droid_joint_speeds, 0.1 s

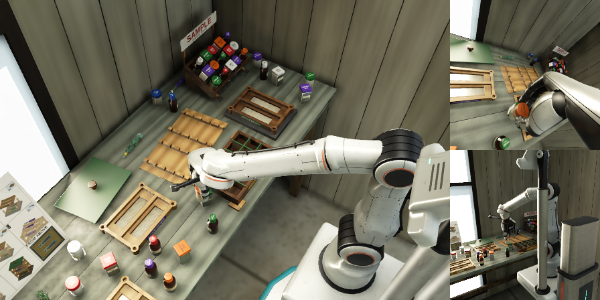R joints -21 -5 122 -58 60 69, 540 71 162, 0 0 -100, 76 -65 0, 31, tips 22 39 176, 34 92 178, 9 91 177, -14 60 80, -31 59 72. Torso joints 447. Base. Camera 60 653 1288, 35 -52 -78, -83 -55 -1

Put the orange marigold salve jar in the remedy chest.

[0.55, -0.16, 0.12, 0.23, -0.32, -0.37, 0.88, 0.000, 0.000, 0.000, 0.000, 0.000, 0.000, 0.000, 0.000, 0.000, 0.000, 0.000, 0.000, 0.000, 0.000, 0.000, 0.001, 0.000, 0.000, 0.00]
